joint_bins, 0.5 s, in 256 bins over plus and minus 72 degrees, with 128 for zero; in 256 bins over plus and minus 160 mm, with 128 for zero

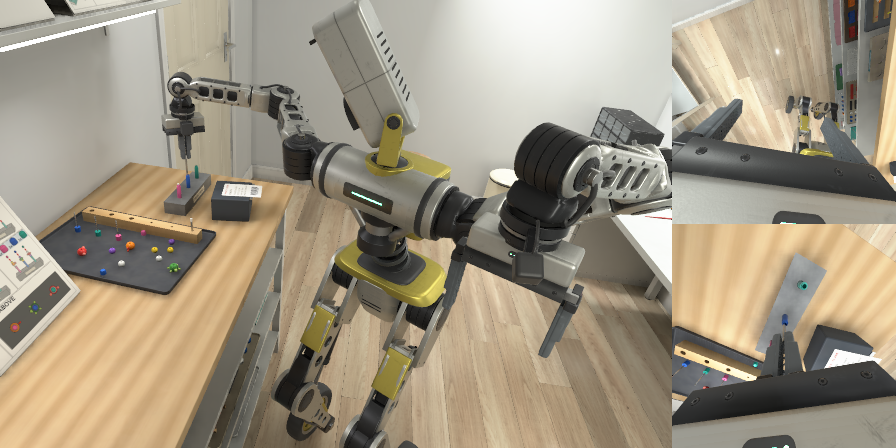R joints 82 134 -80 84 -85 95 -117, 30 -682 151, 0 0 -100, -92 39 0, 4. L joints -15 133 35 86 132 -104 21, 384 348 374, 0 0 -100, 0 -100 0, 110. Torso joints 348. Base. Camera 859 404 742, -72 -46 -52, -58 81 10

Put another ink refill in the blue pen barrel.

132 128 115 130 126 118 129 0 128 128 128 128 128 128 128 255 128 128 128 128
